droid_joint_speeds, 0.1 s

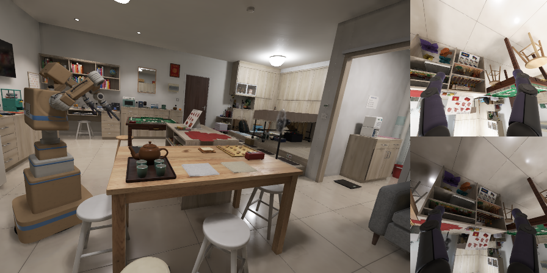R joints 143 24 -119 128 -64 -3 100, 446 -199 157, 57 0 -82, 0 100 0, 126, tips 0 -74 146, 0 74 147. L joints 141 26 -116 127 -67 -3 98, 447 201 158, 57 0 -82, 0 100 0, 126, tips 0 75 146, 0 -74 147. Torso joints 374. Base. Camera -329 -1889 386, 78 59 -19, 61 -78 9

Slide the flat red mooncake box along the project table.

[-0.01, -0.01, 0.00, -0.02, 0.00, 0.00, -0.02, 0.00, 0.000, 0.000, 0.000, 0.000, 0.000, 0.000, -0.01, 0.00, -0.01, -0.02, 0.01, 0.00, -0.02, 0.00, 0.000, 0.000, 0.000, 0.000, 0.000, 0.000, 0.000, 0.189, 0.036, -0.29]
